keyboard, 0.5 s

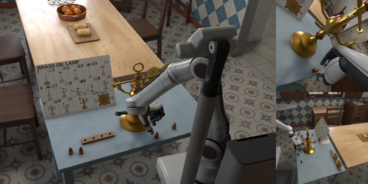R 136 1142 1175, 34 94 -6, 23 -2 97, 23, tips 21 36 177, 22 96 178, 9 62 106, -14 57 93, -30 56 84. Camera 1975, 3 62 79, 100 -5 0

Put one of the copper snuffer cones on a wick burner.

> d21 f51 w4
